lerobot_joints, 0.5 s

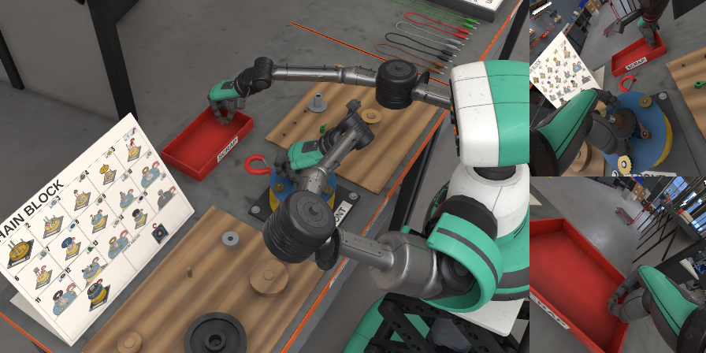R joints 94 5 -88 33 72 -47 21, 764 -51 905, 7 2 -100, 97 21 8, 4, tips 16 29 125, 17 53 126, 6 45 63, -10 43 56, -22 42 51. L joints 133 34 -110 128 76 -86 111, 432 66 996, 1 0 -100, -95 -32 -1, 77, tips 15 -1 124, 23 -93 126, 6 -92 125, -10 -41 66, -21 -39 59. Torso joints 218. Base. Camera 23 837 2048, 35 -53 -77, -83 -56 0
{"right_j1.pos": 94.2, "right_j2.pos": 5.2, "right_j3.pos": -87.6, "right_j4.pos": 33.0, "right_j5.pos": 72.2, "right_j6.pos": -47.4, "right_j7.pos": 21.5, "right_grip.pos": 4, "right_thumb_x.pos": 16.2, "right_thumb_y.pos": 29.4, "right_thumb_z.pos": 125.0, "right_index_x.pos": 17.0, "right_index_y.pos": 52.8, "right_index_z.pos": 125.9, "right_middle_x.pos": 6.3, "right_middle_y.pos": 44.7, "right_middle_z.pos": 62.7, "right_ring_x.pos": -10.0, "right_ring_y.pos": 43.0, "right_ring_z.pos": 55.9, "right_little_x.pos": -21.9, "right_little_y.pos": 41.9, "right_little_z.pos": 50.6, "left_j1.pos": 132.7, "left_j2.pos": 34.3, "left_j3.pos": -109.6, "left_j4.pos": 127.8, "left_j5.pos": 76.4, "left_j6.pos": -86.0, "left_j7.pos": 110.7, "left_grip.pos": 80, "left_thumb_x.pos": 15.1, "left_thumb_y.pos": -0.6, "left_thumb_z.pos": 124.4, "left_index_x.pos": 23.3, "left_index_y.pos": -92.9, "left_index_z.pos": 125.7, "left_middle_x.pos": 6.4, "left_middle_y.pos": -92.5, "left_middle_z.pos": 125.4, "left_ring_x.pos": -9.9, "left_ring_y.pos": -40.6, "left_ring_z.pos": 65.6, "left_little_x.pos": -21.2, "left_little_y.pos": -39.4, "left_little_z.pos": 59.3, "t1.pos": 217.6, "forward.pos": 0.0, "left.pos": 0.0, "turn_left.pos": 0.0}

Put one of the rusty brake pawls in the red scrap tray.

{"right_j1.pos": 94.2, "right_j2.pos": 5.1, "right_j3.pos": -87.6, "right_j4.pos": 32.7, "right_j5.pos": 72.3, "right_j6.pos": -47.4, "right_j7.pos": 21.3, "right_grip.pos": 0, "right_thumb_x.pos": 16.2, "right_thumb_y.pos": 28.4, "right_thumb_z.pos": 125.0, "right_index_x.pos": 17.0, "right_index_y.pos": 53.8, "right_index_z.pos": 125.9, "right_middle_x.pos": 6.3, "right_middle_y.pos": 44.7, "right_middle_z.pos": 62.7, "right_ring_x.pos": -10.1, "right_ring_y.pos": 43.2, "right_ring_z.pos": 55.8, "right_little_x.pos": -21.4, "right_little_y.pos": 41.5, "right_little_z.pos": 50.9, "left_j1.pos": 132.6, "left_j2.pos": 34.1, "left_j3.pos": -109.5, "left_j4.pos": 128.0, "left_j5.pos": 76.4, "left_j6.pos": -86.1, "left_j7.pos": 111.1, "left_grip.pos": 71, "left_thumb_x.pos": 15.1, "left_thumb_y.pos": -5.5, "left_thumb_z.pos": 124.4, "left_index_x.pos": 23.3, "left_index_y.pos": -89.9, "left_index_z.pos": 125.7, "left_middle_x.pos": 6.4, "left_middle_y.pos": -87.5, "left_middle_z.pos": 125.4, "left_ring_x.pos": -9.9, "left_ring_y.pos": -40.6, "left_ring_z.pos": 65.1, "left_little_x.pos": -21.2, "left_little_y.pos": -39.2, "left_little_z.pos": 59.0, "t1.pos": 217.6, "forward.pos": 0.0, "left.pos": 0.0, "turn_left.pos": 0.0}
